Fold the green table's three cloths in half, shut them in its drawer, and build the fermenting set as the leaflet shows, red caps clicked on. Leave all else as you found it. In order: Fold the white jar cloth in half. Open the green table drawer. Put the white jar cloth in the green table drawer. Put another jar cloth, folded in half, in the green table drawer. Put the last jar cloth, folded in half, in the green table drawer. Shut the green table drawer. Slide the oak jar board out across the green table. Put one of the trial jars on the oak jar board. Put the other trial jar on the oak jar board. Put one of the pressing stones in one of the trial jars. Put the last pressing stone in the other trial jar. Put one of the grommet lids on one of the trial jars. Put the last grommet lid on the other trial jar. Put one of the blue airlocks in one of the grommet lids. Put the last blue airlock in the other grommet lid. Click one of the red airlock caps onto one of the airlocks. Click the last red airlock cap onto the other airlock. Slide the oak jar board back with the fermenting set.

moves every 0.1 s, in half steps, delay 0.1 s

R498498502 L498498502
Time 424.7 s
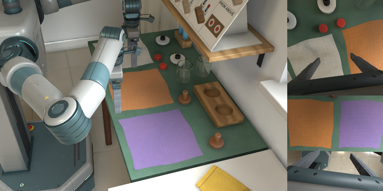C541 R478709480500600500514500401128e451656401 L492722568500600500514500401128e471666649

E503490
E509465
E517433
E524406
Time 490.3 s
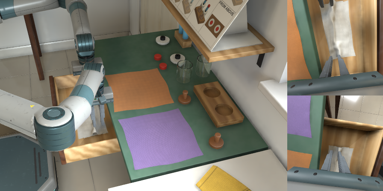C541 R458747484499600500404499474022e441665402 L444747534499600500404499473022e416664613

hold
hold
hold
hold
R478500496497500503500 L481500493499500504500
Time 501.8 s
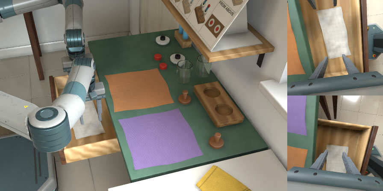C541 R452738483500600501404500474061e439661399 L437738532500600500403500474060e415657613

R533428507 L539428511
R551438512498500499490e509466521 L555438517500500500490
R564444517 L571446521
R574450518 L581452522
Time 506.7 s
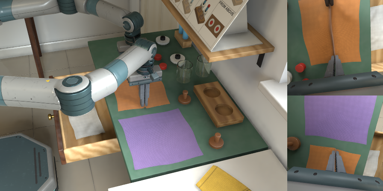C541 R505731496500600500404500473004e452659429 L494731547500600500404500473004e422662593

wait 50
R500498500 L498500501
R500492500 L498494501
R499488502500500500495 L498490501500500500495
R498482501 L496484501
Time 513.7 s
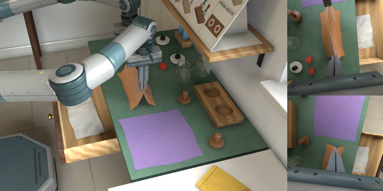C541 R503708496500600500404500474002e450648429 L490708546500600500404500473002e420648593

R484444498 L480444497
R484446498e493472504 L480448497
R488460499 L486462498
hold
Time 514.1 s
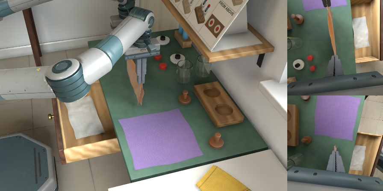C541 R501699495500600501404500473002e449644429 L488699545500600500404500473002e418643594

hold
hold
hold
hold
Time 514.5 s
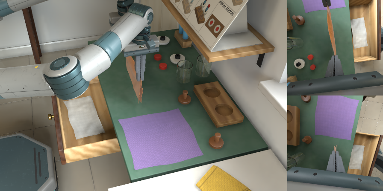C541 R501697495500600500404500474002e448642429 L487697545500600500404500473002e418642593

hold
hold
hold
hold
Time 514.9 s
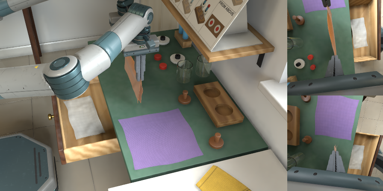C541 R500696495500600500404500474002e448642429 L487697545500600500404500473002e418642593

hold
hold
hold
hold
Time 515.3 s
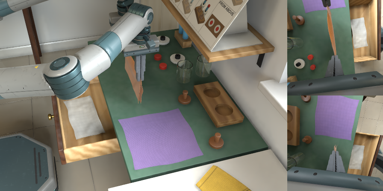C541 R501696495500600500404500474002e448642429 L487697545500600500404500473002e418642593

hold
R469500494 L466498495499500502500
R438502485499500502500 L437500487
R414502481499500504500 L414502483499500504500e487494548
R404500478498500506500 L404502480e487492546
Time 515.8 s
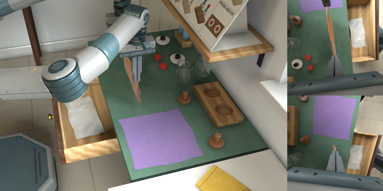C541 R494697493500600500404500474002e446642423 L480697543500600500404500473002e416641599

R402502478 L402504479498500506500e486494542
R402504478498500506500 L402504479498500508500e488496538
R402504478498500508500 L402504478e489498534
R403504476498500508500 L402504478498500508500e490500530
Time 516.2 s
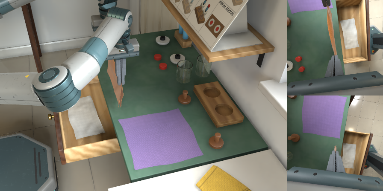C541 R481698490498600499404498474002e444642417 L467698540498600500404498474002e414640604

R405510476498500508500 L404510478498500508500e491502526
R409518477498500508500 L408516479498500508500
R413522478497500510500 L410522480497500510500
R413524478497500510500 L413524478497500510500
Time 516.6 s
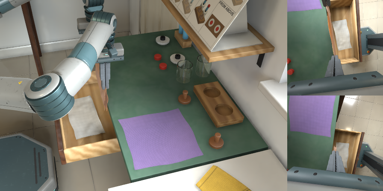C541 R464700486494600498404494474002e440643408 L451700536494600499404494474002e412639610

R415526479497500510500 L415526479497500510500
R413526478497500510500e485510471 L415524479497500510500
R413526478497500510500e485508471 L415524479497500510500e499510510
R415526479498500508500 L417526479498500508500
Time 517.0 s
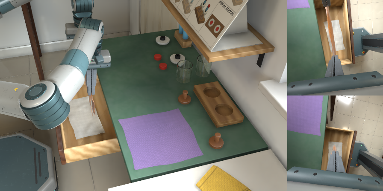C541 R451705482489599497404489474002e437644402 L437705532489599497404489474002e412641612

R424528481498500508500 L424530483498500508500
R434534484 L431536485
R442538486498500506500 L442538486
R445540487 L445540487499500504500
